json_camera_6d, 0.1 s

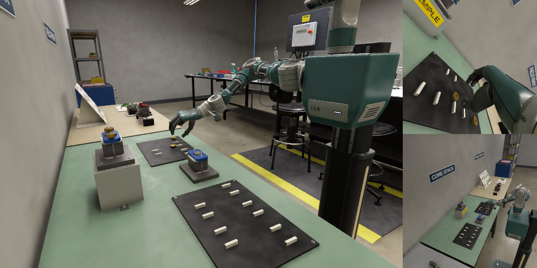R -107 -4 1047, -48 79 37, -83 -29 -47, 41, tips 15 18 124, 24 74 126, 6 74 125, -10 40 66, -21 39 60. Base. Camera 390, -3 -95 -31
{"arm": {"position": [-0.107, -0.004, 1.047], "rotation": [0.264, 0.540, -0.799, -0.834, -0.288, -0.470], "gripper": 0.041, "thumb": [0.015, 0.018, 0.124], "index": [0.024, 0.074, 0.126], "middle": [0.006, 0.074, 0.125], "ring": [-0.010, 0.040, 0.066], "little": [-0.021, 0.039, 0.060]}, "base": [0.000, 0.000, 0.000]}

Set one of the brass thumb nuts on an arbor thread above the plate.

{"arm": {"position": [-0.109, -0.003, 1.053], "rotation": [0.250, 0.548, -0.798, -0.831, -0.301, -0.467], "gripper": 0.037, "thumb": [0.015, 0.022, 0.124], "index": [0.024, 0.072, 0.125], "middle": [0.006, 0.072, 0.125], "ring": [-0.010, 0.040, 0.065], "little": [-0.021, 0.039, 0.059]}, "base": [0.000, 0.000, 0.000]}
